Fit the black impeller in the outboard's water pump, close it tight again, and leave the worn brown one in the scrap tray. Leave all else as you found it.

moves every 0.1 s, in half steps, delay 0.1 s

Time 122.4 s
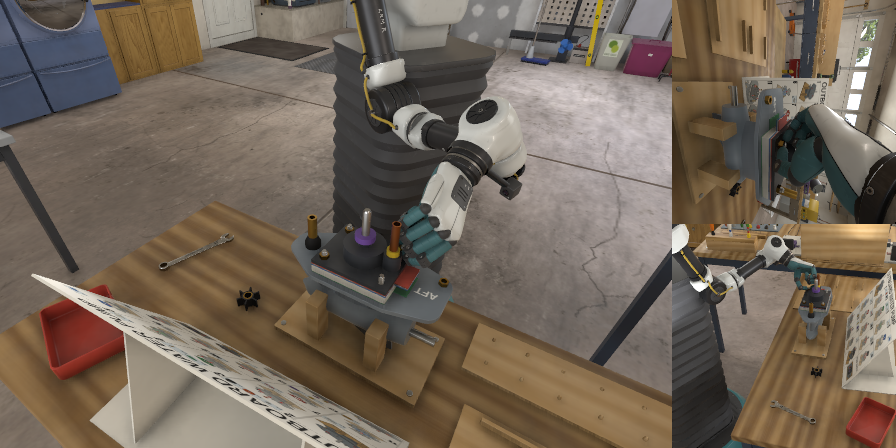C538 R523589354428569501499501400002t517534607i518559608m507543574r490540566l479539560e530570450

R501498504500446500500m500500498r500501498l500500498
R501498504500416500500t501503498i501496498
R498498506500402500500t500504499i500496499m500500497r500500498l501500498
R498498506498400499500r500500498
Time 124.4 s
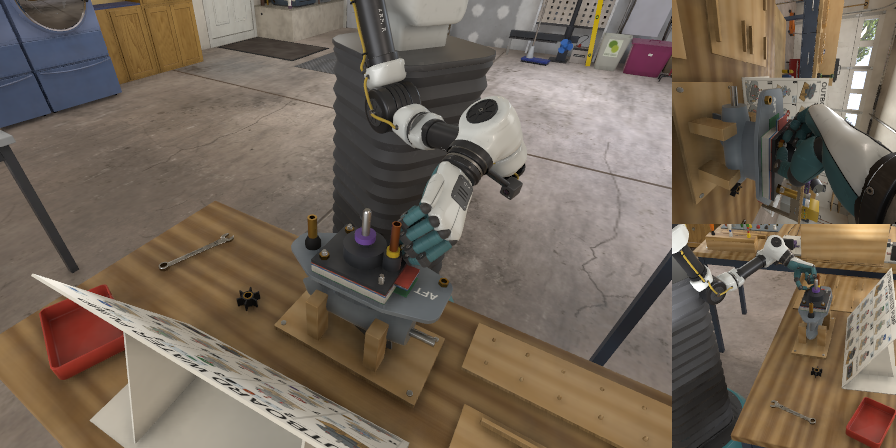C538 R523589354428570501499501400003t518533607i519558609m507543574r491540566l479539560e530570450

R500498506500418500500t501510495i502491493m500500497r500500497l500500497
R497498508500400500500t502515492i503487490l501500497
R497496508498400499500m500500497r500500497
R498496506498404499500t502515493i503485491m500500497r499500497l501501497
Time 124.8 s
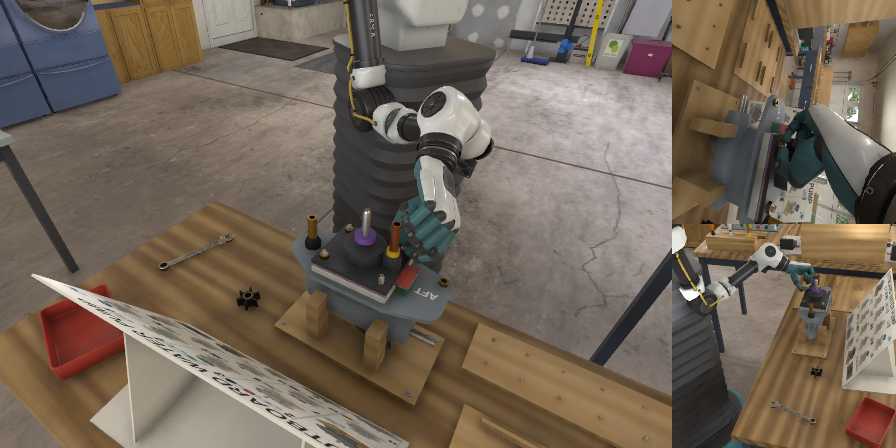C538 R523589353440570461555501416001t518534605i518558608m507543571r491540563l479539557e516575463

R499496504498410499500t501513494i503486492l500500498
R499496502500434500500t500506498i501493497m500500499r500500499l500499500
R499496502500464500500t500499500i500501500m500500502r501500502l500500502
R502496501t500497500i500503500l500500502
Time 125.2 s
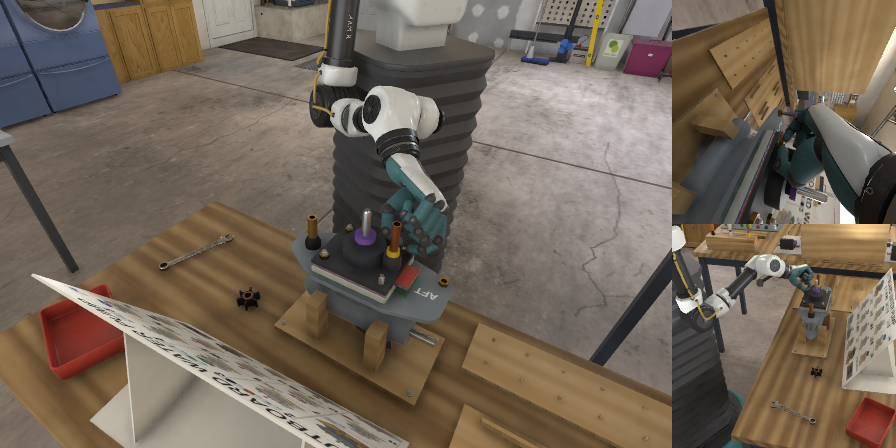C538 R524589352462570439585500448001t518535606i518558608m507543569r491540561l479539556e496575464

Rt500495500i500504500
Rt500497500
Ri499503499m500500501r499500501
Rm500500502r499500502l500500502
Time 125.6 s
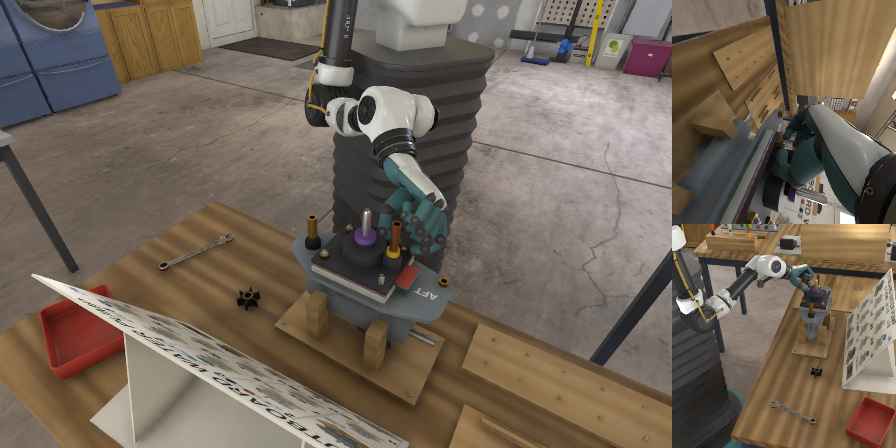C538 R524589352463570439586500449007t518531606i518563608m507543571r490540563l479539557e496574464

Rt500500501m500500503
Rt500499501r500500502
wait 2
R502498501500532500500l500500501
R502498501500562500500
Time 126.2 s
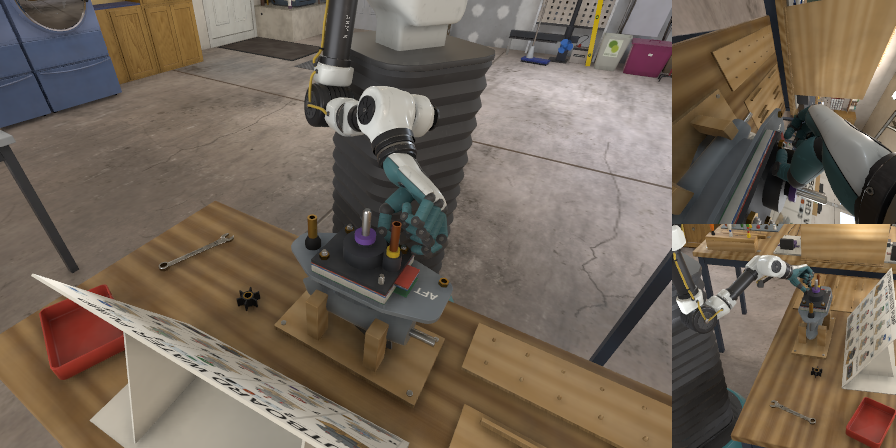C538 R524589352462570439585500448008t518530607i518564608m507543574r490540566l478539559e496574464

R508498501500586500500
R508498501499594502500
R507498498499600502500
R501496496499602502500
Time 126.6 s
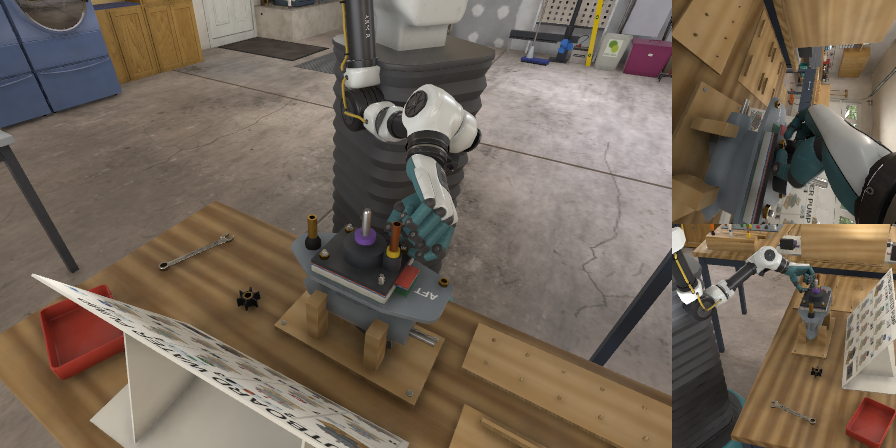C538 R523589354434570473539501408009t518530607i518564608m507543574r490540566l478539560e521574460

R499492497499586502500t500505500i501495500
R500492500499554502500
R501496503499524502500i501495500
Rt500501500i500495500
